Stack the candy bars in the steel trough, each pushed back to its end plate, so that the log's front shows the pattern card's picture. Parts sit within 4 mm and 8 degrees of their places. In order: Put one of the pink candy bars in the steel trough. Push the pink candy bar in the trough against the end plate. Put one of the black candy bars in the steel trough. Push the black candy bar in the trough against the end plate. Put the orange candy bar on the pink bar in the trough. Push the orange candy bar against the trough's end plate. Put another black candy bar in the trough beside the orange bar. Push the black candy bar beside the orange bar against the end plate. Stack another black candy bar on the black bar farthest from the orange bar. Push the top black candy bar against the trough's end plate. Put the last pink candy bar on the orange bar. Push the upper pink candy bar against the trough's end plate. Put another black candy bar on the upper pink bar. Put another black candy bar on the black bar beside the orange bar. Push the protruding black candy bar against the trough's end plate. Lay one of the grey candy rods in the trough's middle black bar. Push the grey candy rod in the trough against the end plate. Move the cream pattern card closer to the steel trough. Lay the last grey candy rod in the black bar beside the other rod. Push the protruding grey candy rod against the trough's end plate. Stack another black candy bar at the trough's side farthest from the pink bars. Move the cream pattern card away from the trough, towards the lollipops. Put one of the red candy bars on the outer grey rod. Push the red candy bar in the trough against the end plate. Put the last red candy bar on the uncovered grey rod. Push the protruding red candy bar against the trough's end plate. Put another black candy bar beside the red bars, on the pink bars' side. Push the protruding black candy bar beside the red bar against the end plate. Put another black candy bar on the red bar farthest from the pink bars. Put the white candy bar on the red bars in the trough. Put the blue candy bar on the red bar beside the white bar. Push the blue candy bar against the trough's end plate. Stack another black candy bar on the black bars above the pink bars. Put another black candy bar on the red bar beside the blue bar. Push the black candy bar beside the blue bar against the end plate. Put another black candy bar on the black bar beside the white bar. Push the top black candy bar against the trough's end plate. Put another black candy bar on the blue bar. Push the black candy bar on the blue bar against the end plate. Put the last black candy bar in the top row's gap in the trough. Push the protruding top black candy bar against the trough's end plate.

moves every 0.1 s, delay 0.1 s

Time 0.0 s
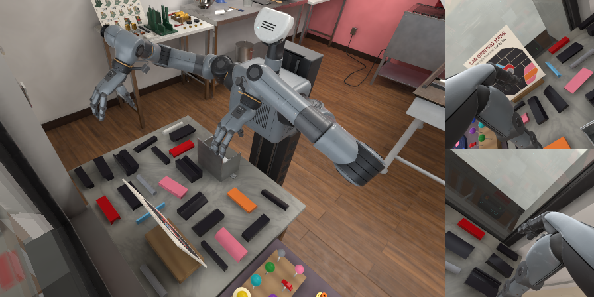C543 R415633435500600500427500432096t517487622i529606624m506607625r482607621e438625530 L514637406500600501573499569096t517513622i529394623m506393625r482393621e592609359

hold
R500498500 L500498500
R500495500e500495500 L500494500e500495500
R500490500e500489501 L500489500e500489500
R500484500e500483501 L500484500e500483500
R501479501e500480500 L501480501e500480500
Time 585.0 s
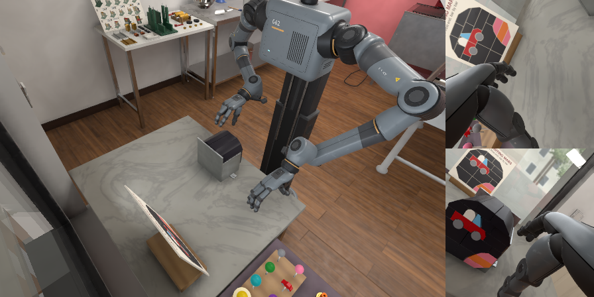C543 R518677482467589470435455439092t517492623i528600625m506602625r487541567e529630597 L555691388507595470592505539096t516531611i531376611m506375613r480375609e638584396

R526502484
R514501489
R504500497
hold
hold
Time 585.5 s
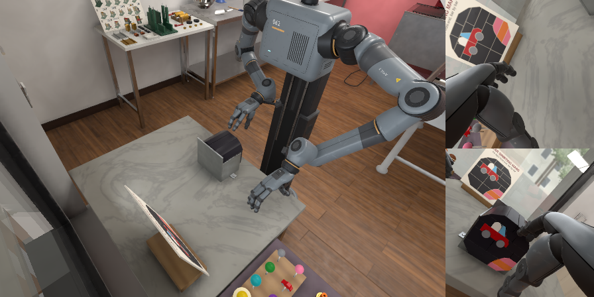C543 R530677476467590470435456439092t517492623i528600625m506602625r487541567e537635591 L555691387507595470592505539096t516531611i531376611m506375613r480375609e638584396

hold
hold
R497503497500499499500
R494506495
R494507495
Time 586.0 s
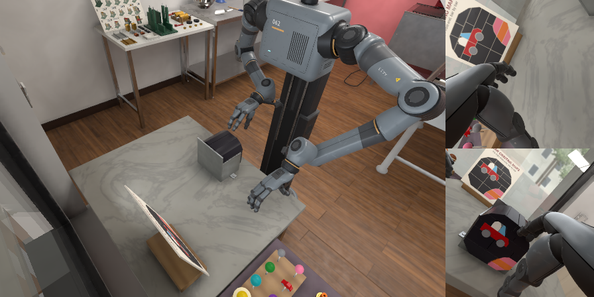C543 R529678476468590470435456438092t517492623i528600625m506602625r487541567e536635591 L555691387507595470592505539096t516531611i531376611m506375613r480375609e638584396

R496505496
R496503496
R496501496
R496500496
R496499497
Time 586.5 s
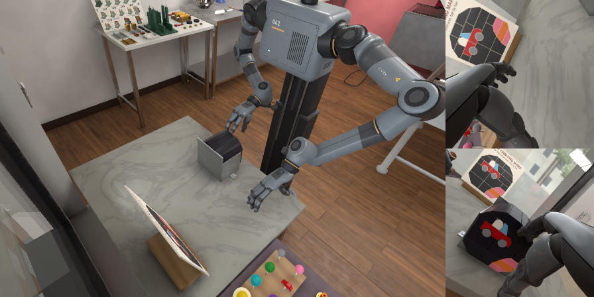C543 R527680474468590470435456438092t517492623i528600625m506602625r487541567e535637589 L555691387507595470592505539096t516531611i531376611m506375613r480375609e638584396

Ri500503499
R499500499
R503500502i501505498
R507498505i501506498
R509494508i500503499
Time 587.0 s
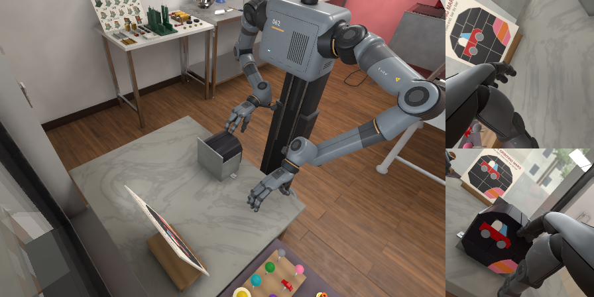C543 R526680473468590470435456438091t517492623i528600626m506601625r487541567e535637589 L555691387507595470592505539096t516531611i531376611m506375613r480375609e638584396

R509491509i500502499
R505493506i500501500
hold
R500500500i500502499
hold
